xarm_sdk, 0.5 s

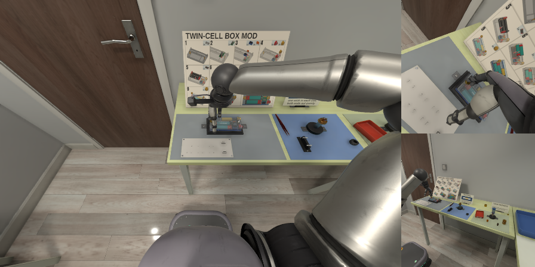R 442 -43 73, -34 -1 -94, 94 4 -34, 79, tips 13 -7 104, 20 85 106, 5 85 105, -8 34 55. Base. Camera 123 0 456, 58 1 -82, 1 -100 0
arm.set_servo_cartesian([441.9, -42.6, 72.6, -160.0, -0.1, 92.5])
arm.set_gripper_position(837)
arm.move_thumb(12.6, -6.6, 104.0)
arm.move_index(20.0, 85.3, 105.6)
arm.move_middle(4.9, 85.4, 105.3)
arm.move_ring(-8.3, 33.9, 55.3)
base.move(0.0, 0.0, 0.0)

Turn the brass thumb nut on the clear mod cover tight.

arm.set_servo_cartesian([471.9, -81.0, 72.8, -160.0, -0.2, 165.6])
arm.move_thumb(12.6, -6.7, 103.9)
arm.move_index(20.0, 85.5, 105.5)
arm.move_middle(4.9, 85.5, 105.3)
arm.move_ring(-8.3, 34.1, 55.2)
